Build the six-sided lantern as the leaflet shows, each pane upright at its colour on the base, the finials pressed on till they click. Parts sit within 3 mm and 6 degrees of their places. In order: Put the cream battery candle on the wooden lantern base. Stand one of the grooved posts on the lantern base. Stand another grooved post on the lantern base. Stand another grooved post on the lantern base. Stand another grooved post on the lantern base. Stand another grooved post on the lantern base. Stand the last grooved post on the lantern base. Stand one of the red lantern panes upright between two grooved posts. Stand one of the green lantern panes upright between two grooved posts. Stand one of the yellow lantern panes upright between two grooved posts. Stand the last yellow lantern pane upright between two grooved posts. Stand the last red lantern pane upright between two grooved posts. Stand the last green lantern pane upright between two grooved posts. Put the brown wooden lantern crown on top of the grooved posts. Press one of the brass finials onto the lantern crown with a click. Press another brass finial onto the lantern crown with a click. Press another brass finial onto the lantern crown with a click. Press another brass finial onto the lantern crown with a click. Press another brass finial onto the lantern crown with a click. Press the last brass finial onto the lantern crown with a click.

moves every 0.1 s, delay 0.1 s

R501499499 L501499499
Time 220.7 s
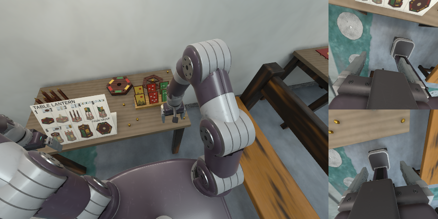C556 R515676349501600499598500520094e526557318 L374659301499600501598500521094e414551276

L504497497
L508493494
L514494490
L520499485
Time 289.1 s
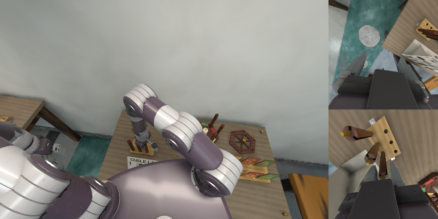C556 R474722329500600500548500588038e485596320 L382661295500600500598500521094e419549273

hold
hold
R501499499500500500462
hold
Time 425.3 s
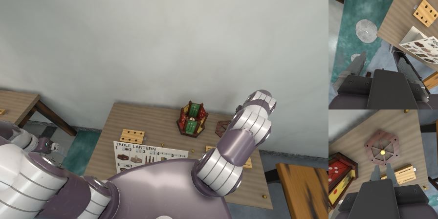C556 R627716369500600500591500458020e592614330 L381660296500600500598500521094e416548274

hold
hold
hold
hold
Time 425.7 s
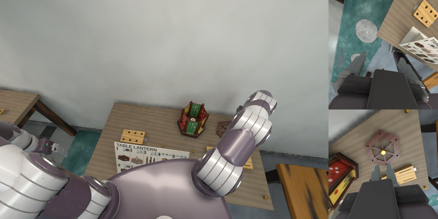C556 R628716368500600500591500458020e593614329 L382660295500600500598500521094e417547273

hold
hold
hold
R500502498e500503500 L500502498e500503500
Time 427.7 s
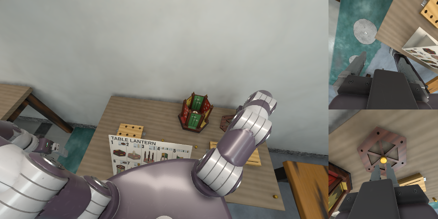C556 R628716368500600500591500458020e593614329 L382660295500600500598500521094e417548273

R502501498
R502508498
R501515498
R500512498
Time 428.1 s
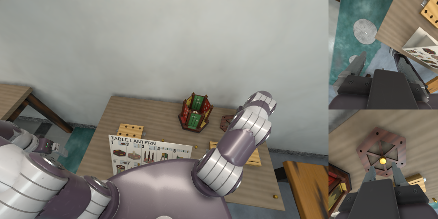C556 R629718368500600500591500458048e593616328 L382660295500600500598500521094e417548273

hold
hold
hold
R499499499
hold
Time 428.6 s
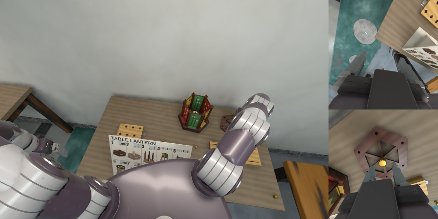C556 R629721368500600500591500458048e594619328 L382660295500600500598500521094e417548273

R499499498
hold
hold
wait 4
R500510502501499499500
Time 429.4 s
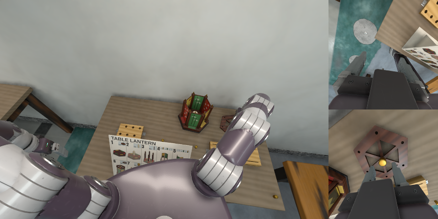C556 R629721367500600500591500458048e593618328 L382660295500600500598500521094e417548273

R500521504501498499500
R500526502
R500523501500499500500
R500514500
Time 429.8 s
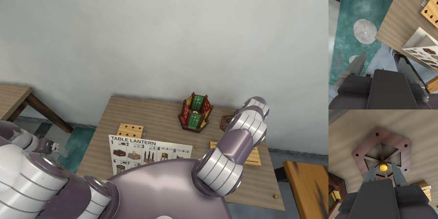C556 R629728369500600500591500460048e593626329 L382660295500600500598500521094e417548273

R500504499
hold
hold
R499499499501500500460
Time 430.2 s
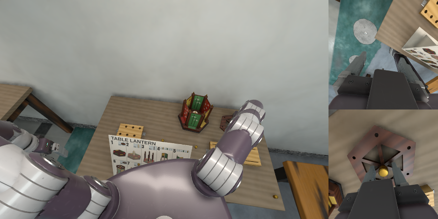C556 R629732369500600500592500460048e593631328 L382660295500600500598500521094e417548273

R499500499500500500460
R500499499500500500466
hold
hold
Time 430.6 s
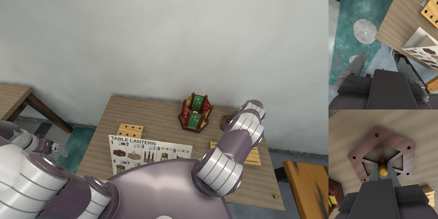C556 R629732369500600500592500460025e593631328 L382660295500600500598500521094e417548273

hold
hold
hold
R501499499
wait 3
R500488499
R499474499
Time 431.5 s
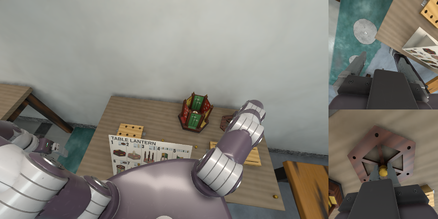C556 R629732369500600500592500460025e593631328 L382660295500600500598500521094e417548273

R498456500 L499499498
R495443499500499500500
R490436500500498500500
R486436500499496501500
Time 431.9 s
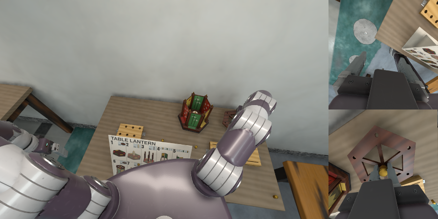C556 R628713369501600501592500461025e592614328 L382660295500600500598500521094e417547273

R481438502499495501500
R475440503500494500500
R469444504500492500500
R463447505500490501500
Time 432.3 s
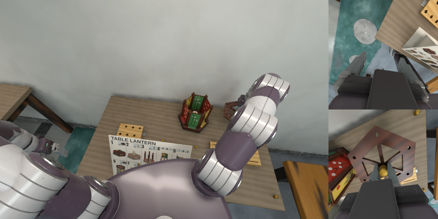C556 R619689370501600501595499468025e586591327 L382660295500600500598500521094e417548273

R457452506499489501500
R453456507499488501500
R451459508500487501500
R449461508500486501500
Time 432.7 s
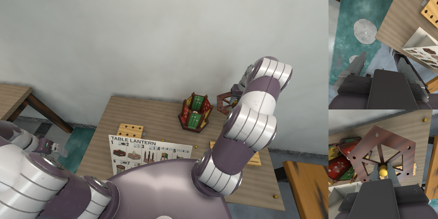C556 R602670374501600501599499484025e574574324 L382660295500600500598500521094e417547273

R447465508500486500500
R445468509500486500500
R442473509500485501500
R442479509500484501500
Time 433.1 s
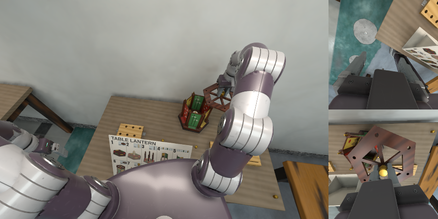C556 R580656378501600501600499505025e561563321 L382660295500600500598500521094e417547273

R447491509501486501500
R454504508501488501500
R471515504500492501500
R487519501
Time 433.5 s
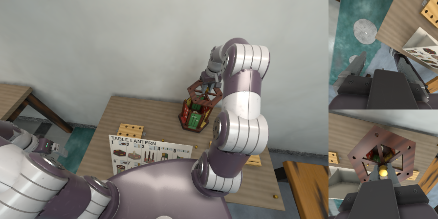C556 R560655382501600502597499524025e551561321 L382660295500600500598500521094e418547273

R497513500
hold
hold
hold
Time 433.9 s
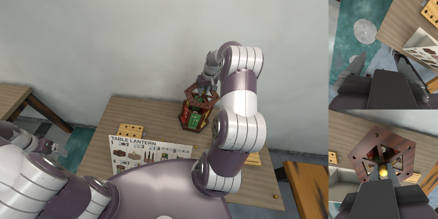C556 R558660382500600501597500525025e550563324 L382660295500600500598500521094e417547273

hold
hold
hold
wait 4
R500510500500499500500
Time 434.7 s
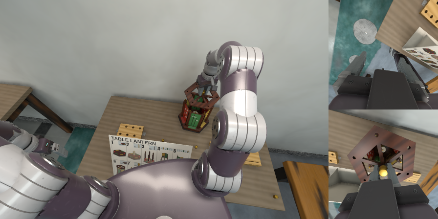C556 R558660382500600501597500525025e550563324 L382660295500600500598500521094e418547273

R500522501
R500528501
R500527501
R500522500
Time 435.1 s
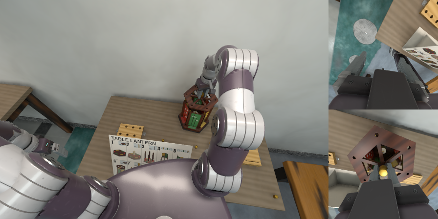C556 R558668382500600501597500526025e550568327 L382660295500600500598500521094e418547273

R501516498
R501509498
R500506499
R500504499
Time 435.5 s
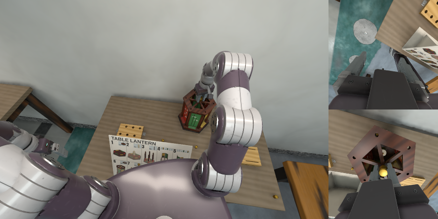C556 R558676382500600501597500526025e551572330 L382660295500600500598500521094e418547273

R500504499
hold
hold
hold
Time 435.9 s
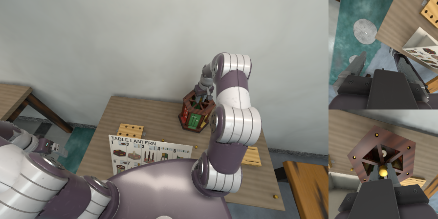C556 R558678383500600501597500526025e551573331 L382660295500600500598500521094e418547273

R501502498
R501506499
R500508499
R500506499
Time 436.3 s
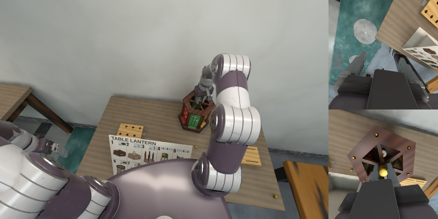C556 R558680383500600501597500526025e551574331 L382660295500600500598500521094e418547273

R500503499
hold
hold
hold
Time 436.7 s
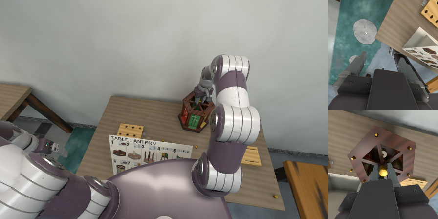C556 R558681383500600501597500526025e551575332 L382660295500600500598500521094e418548273

R501501499500500500515
hold
hold
hold
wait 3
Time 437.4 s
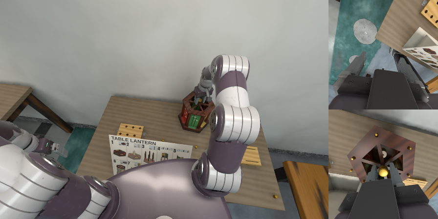C556 R558682383500600501597500526040e551575332 L382660295500600500598500521094e418548273

hold
hold
hold
R500487499
R500476497
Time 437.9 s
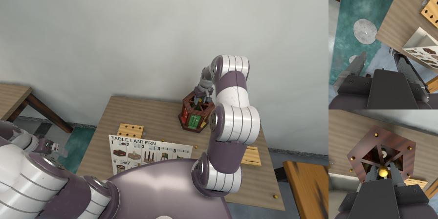C556 R558681383500600501597500526040e551576332 L382660295500600500598500521094e418547273

R500473490
R499477479
R499477462
R499479447
